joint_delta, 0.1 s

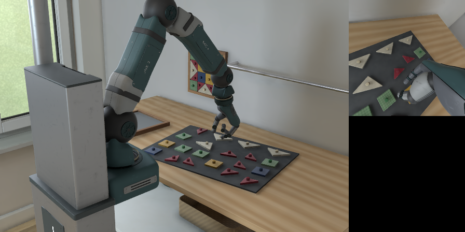R joints -1 22 115 33 62, 529 45 110, -15 53 -83, 48 -70 -53, 13, tips 15 27 125, 15 66 125, 6 43 75. Torso joints 572. Base. Camera -555 -965 710, 61 71 -34, 76 -65 0

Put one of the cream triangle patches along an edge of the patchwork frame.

R480536438601671499t500500499i500500500m500500500 B500500500
